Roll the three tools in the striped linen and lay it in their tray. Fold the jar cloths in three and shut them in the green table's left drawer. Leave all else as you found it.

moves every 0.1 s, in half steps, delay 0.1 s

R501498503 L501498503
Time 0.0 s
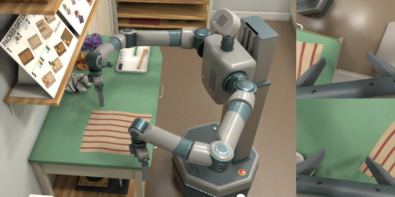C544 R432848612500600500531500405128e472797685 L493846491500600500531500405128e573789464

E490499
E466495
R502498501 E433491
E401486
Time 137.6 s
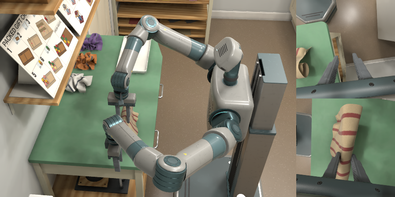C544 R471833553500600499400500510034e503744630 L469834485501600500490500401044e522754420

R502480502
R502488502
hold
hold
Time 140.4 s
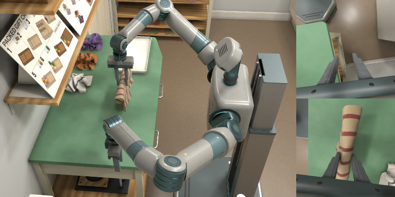C544 R466823613500600500400500510034e523746676 L469834485501600500490500401044e522755420

R499498596
R499498596e535518548
R499498596e537516546
R501496596e536518542
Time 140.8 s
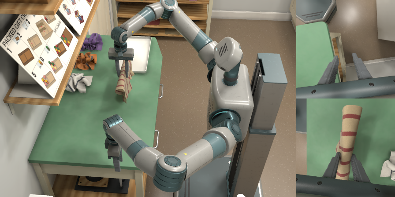C544 R466823630500600500400500510034e530750687 L469834485501600500490500401044e522754420

R501498596e536520540
R499498594
R499498594
R499496594
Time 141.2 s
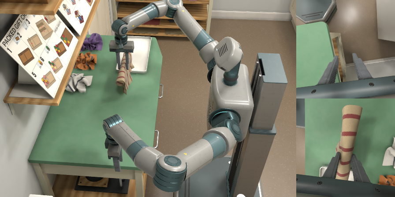C544 R466823648500600499400500510034e537753695 L469834485501600500490500401044e522754420

R499498596
R501498596e528516526
R501498596e526514522
R499496596e524514520
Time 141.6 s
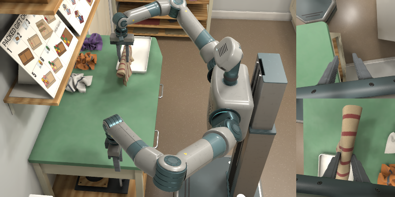C544 R465823665500600499400500510034e543757701 L469834485501600500490500401044e522754420

R499496594e518516516
R499498594e516514514
R499498594
R499496594
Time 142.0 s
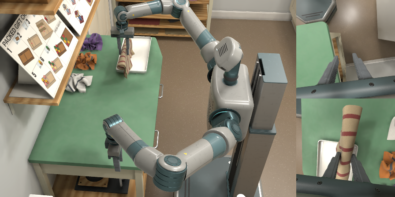C544 R465823682500600499400500510034e547760704 L469834486501600500490500401044e522754420

R501496594
R499498594
R499500594
R499504594
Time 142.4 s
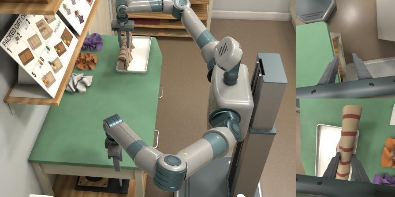C544 R464823700500600499400500510034e549763707 L469834486501600500490500401044e522754420

R499510590e492510498
R499518578
R497522562
R497522546
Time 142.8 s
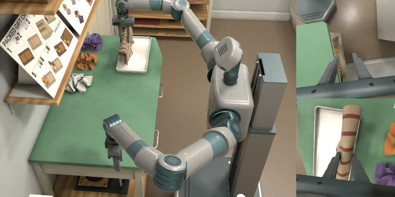C544 R464825716500600499400500510034e548765707 L469834486501600500490500401044e522754420

R500518532
R502510518
hold
hold
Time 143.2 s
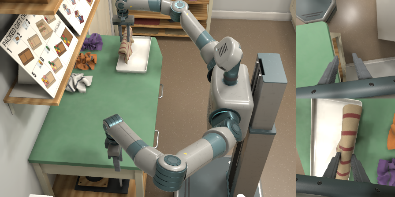C544 R463829723500600500400500510034e547767707 L469834486501600500490500401044e522754420

hold
hold
hold
R502496496
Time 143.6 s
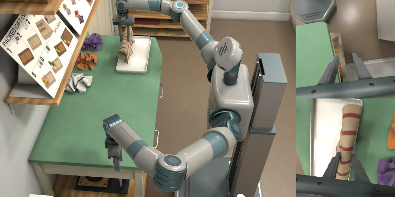C544 R464829724500600500400500510034e547767707 L469834486501600500490500401044e522754420

R502494494
hold
hold
hold
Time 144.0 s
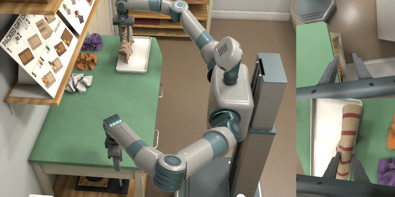C544 R463829723500600500400500510034e547767707 L469834486501600500490500401044e522754420

E498500
E481499
E452496
E418494
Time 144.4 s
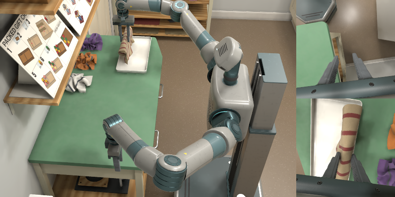C544 R463829723500600500400500510034e547767707 L469834486501600500490500401044e522754420

E395492
E388491
E402492
E433495
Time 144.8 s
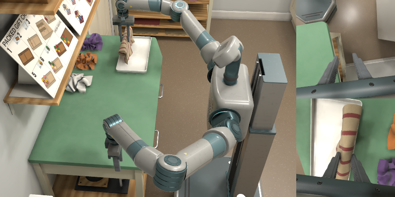C544 R463829723500600500400500510034e547767707 L469834486501600500490500401044e522754420

R502496499
hold
hold
hold
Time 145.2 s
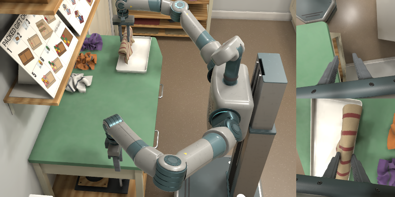C544 R463829723500600500400500510034e547767707 L469834486501600500490500401044e522754420

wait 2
R503502498
R505510496
R508520497
R510526497
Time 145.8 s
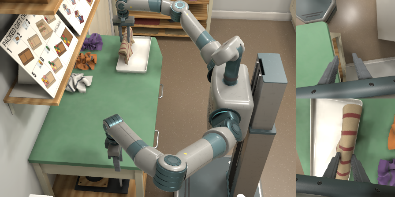C544 R464831723500600500400500510034e547768707 L469834486501600500490500401044e522754420

R518526497498500501500
R525524497
R529520496
R531516495
